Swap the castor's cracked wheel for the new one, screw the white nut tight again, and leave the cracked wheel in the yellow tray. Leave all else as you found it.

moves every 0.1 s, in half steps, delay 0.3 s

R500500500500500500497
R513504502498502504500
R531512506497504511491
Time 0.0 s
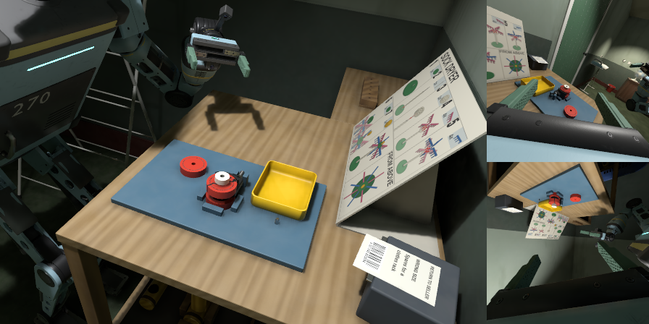C536 R424555352579532553439528574110e364611305 L494572433524506403404485475110e456631525

R548520512495508521500
R560528520492512527500
R565534524492516527494e513424468
R563536523492516527500e561448483
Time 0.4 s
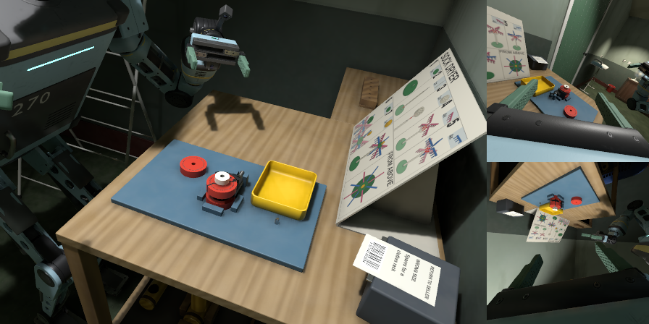C536 R428557353578537551439526575101e364608304 L494572433524506403404485475110e456631525

R563532523494514528495e595462495
R569532523492514530500e605462502
R572534526491516531494e609462512
R572536526491516531500
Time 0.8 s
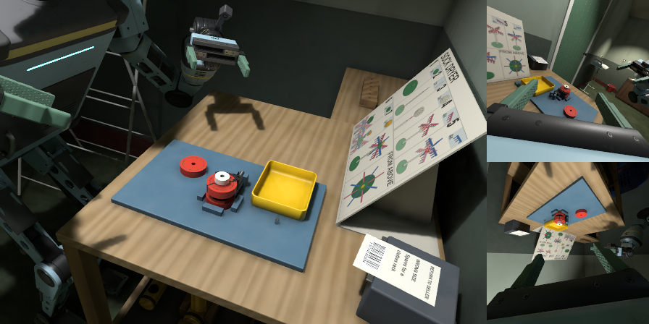C536 R440563357574553541442519579095e368594298 L494572433524506403404485475110e456631525

R572536526492516532494
R572536526491516534500e587454527
R572534526491516531494e570436524
R570532524491516531500e564434527
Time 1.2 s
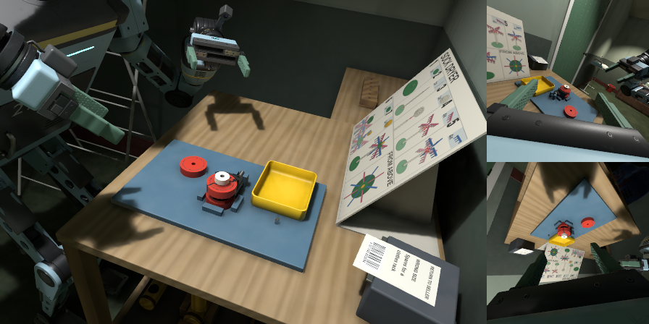C536 R457571362562573529449510585078e391587300 L494572433524506403404485475110e456631525

R570532524492516532494e570444538
R572534526492516532500e568444545
R572534526491516531495e569454555
R572536526492516530500e565454560
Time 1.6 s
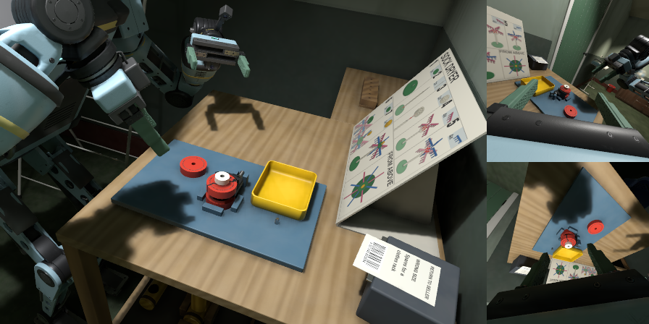C536 R472579367544588517457504590066e408575306 L494572433524506403404485475110e456631525

R569542526494516531494e564462567 Le497498500
R560546523492516532500e555464569
R548550521494514531497e555478572
R534546515494512525500e541494560 Le500502500
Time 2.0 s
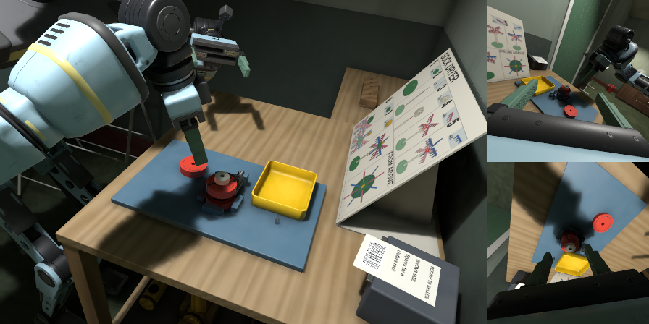C536 R488587373523597507468501595055e423565318 L494572433524506403404485475110e457631525

R522534509495508518500e530498546
R513514505497504508500e511492523
hold
hold
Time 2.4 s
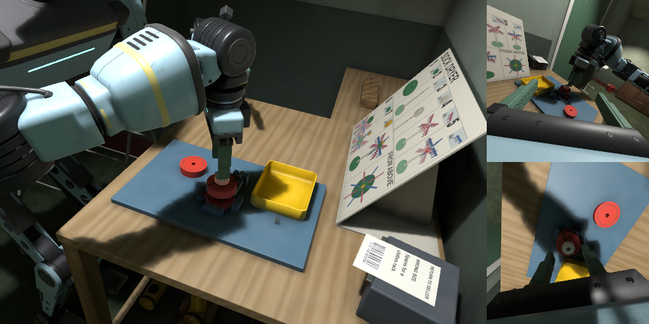C536 R497596376504600501477500597052e434560332 L494572433524506403404485475110e457631525

hold
R499514499500488500494
R497526500500476500488
R497534500500472500500
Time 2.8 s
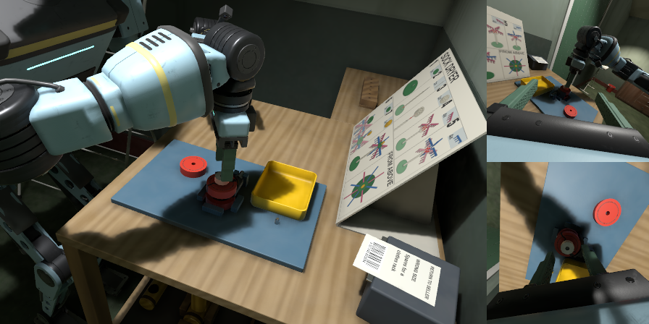C536 R498598376500600500479500598052e436559335 L494572433524506403404485475110e456631525

R499530499501476499500
R500518500500486500500
R500506500
hold
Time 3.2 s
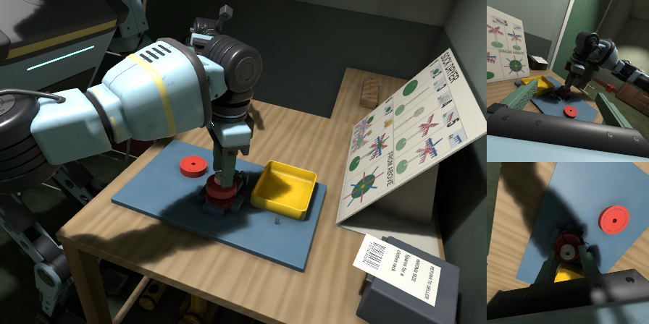C536 R498604376500600500464500593040e435562334 L494572433524506403404485475110e456631525

R500500500500500500460
hold
hold
hold
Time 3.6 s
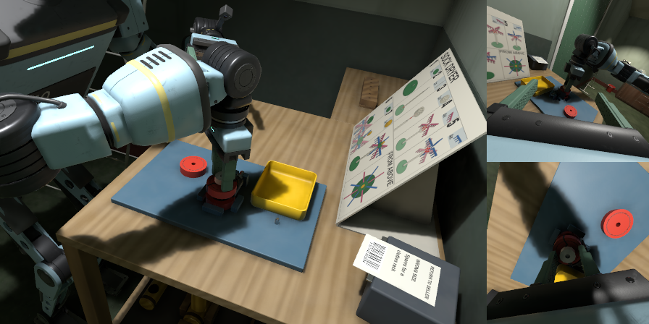C536 R498605376500600500460500592040e435563334 L494572433524506403404485475110e456631525

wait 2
R500500500500482500500
R500500500500462500500
R500500500501444501500
R499500501501430501500
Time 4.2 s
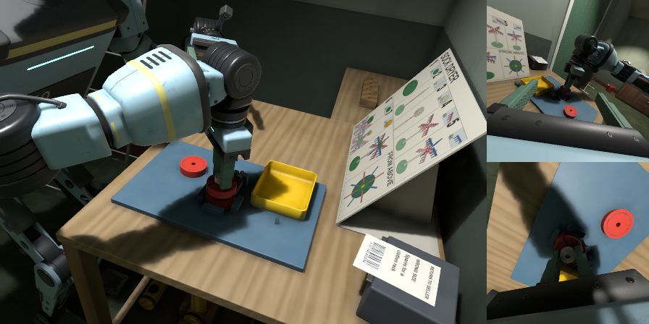C536 R498605376500600500460500592027e435563334 L494572433524506403404485475110e456631525

R499498501500412500500
R499498501500400500500
R500498500500394503500
R500498500500394503500
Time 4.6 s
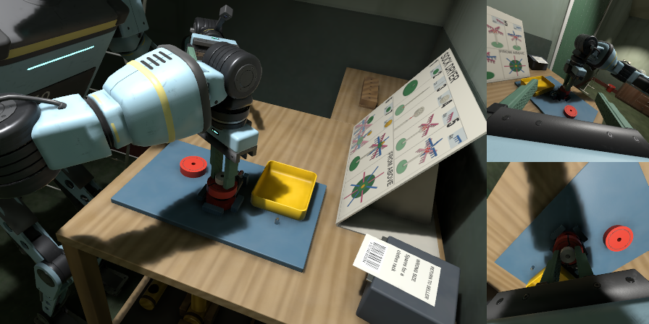C536 R498605376500600500429500570027e435563334 L494572433524506403404485475110e456631525

R500500500500394500500
R499500499500396500500
R499498499500394500500
R500498500499394501500
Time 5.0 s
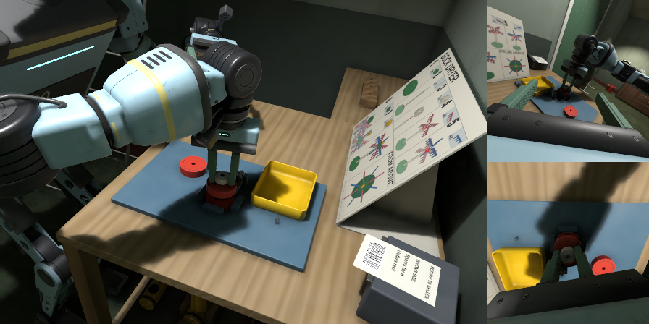C536 R498605376500600500400500501027e435563334 L494572433524506403404485475110e456631525

R500498500499394501500
R500498500500396503500
R500500500501394501500
R500500500500394500500
